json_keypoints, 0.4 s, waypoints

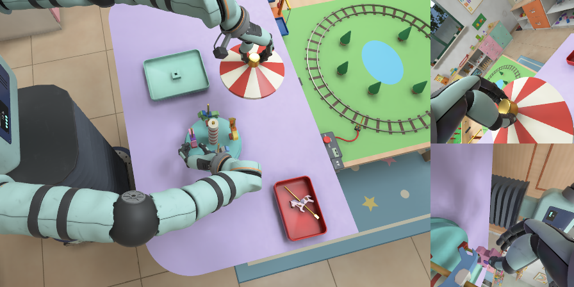R 498 -142 114, 3 81 -58, -100 5 2, 22, tips 13 22 104, 17 57 105, 3 57 105. L 683 -20 292, 0 0 -100, -100 9 0, 23, tips 13 -21 104, 18 -57 105, 4 -56 105. Base. Camera 473 -442 934, 9 34 -94, 97 -25 1
{"right": {"points": [494.5, -239.6, 184.3, 518.6, -143.1, 114.0, 476.5, -141.2, 114.8], "thumb": [12.5, 22.2, 104.0], "index": [17.4, 57.2, 105.0], "middle": [3.2, 56.7, 105.3]}, "left": {"points": [683.2, -19.4, 411.8, 661.8, -17.8, 291.8, 704.3, -21.7, 291.8], "thumb": [12.7, -21.0, 104.3], "index": [17.8, -56.7, 105.0], "middle": [3.8, -55.8, 104.7]}, "base": [0.0, 0.0, 0.000]}

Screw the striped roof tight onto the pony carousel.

{"right": {"points": [482.2, -260.1, 193.9, 515.8, -167.8, 121.8, 474.7, -158.8, 126.6], "thumb": [12.7, 22.1, 104.1], "index": [17.8, 56.9, 105.0], "middle": [3.2, 56.5, 105.3]}, "left": {"points": [682.9, -19.7, 412.3, 669.0, -18.7, 292.4, 696.6, -21.2, 292.3], "thumb": [14.3, -36.0, 100.3], "index": [17.0, -45.8, 101.4], "middle": [3.6, -51.2, 103.0]}, "base": [-0.1, 0.0, 0.000]}
